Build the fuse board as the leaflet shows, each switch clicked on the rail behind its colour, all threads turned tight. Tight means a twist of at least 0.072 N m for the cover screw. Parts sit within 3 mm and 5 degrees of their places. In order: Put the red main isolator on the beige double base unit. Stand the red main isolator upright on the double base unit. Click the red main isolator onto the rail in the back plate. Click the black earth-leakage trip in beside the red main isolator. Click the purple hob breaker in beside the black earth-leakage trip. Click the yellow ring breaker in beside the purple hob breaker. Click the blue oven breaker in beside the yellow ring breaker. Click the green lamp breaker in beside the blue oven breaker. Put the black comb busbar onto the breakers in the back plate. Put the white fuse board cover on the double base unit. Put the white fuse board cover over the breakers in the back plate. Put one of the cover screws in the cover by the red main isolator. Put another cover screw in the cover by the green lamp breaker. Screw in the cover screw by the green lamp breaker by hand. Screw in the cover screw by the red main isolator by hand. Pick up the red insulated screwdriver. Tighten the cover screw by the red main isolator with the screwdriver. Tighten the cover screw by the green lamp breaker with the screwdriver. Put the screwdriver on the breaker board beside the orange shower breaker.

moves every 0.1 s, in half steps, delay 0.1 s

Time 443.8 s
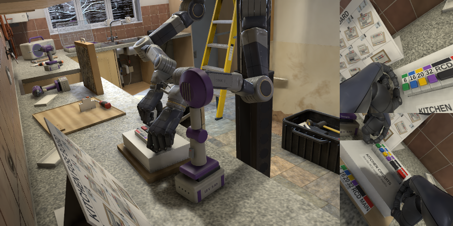C522 R473609491500600499435499424000t518541604i519553604m507543570r490541562l478540556e466551587 L483607440500600500572500570000t516462606i521444609m506455569r490459562l479460556e568582490

hold
Lt497498499i502502499
Lt495500499i502500499
Lt494502499i503498499
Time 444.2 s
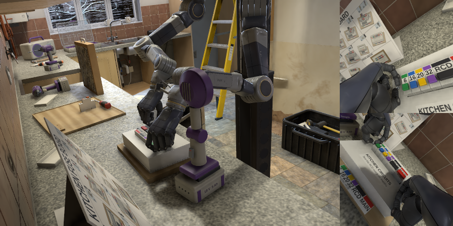C522 R473609491500600499435499424000t518541604i519553604m507543570r490541562l478540556e466551587 L483607440500600500572500570000t513461606i525445609m506455569r490459562l479460556e568582490

Lt498503500i502497500
Lt503503499i498495500
Lt509503499i493495500
Lt510503500i491497500
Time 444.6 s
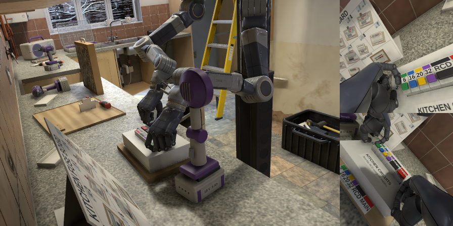C522 R473609491500600499435499424000t518541604i519553604m507543570r490541562l478540556e466551587 L483608440500600500572500570000t509463605i527443608m506455569r490459562l479460556e568582490

Lt508501500i494500500
Lt504498500i498504500
Lt501494499i501508499
Lt500492498i501509498
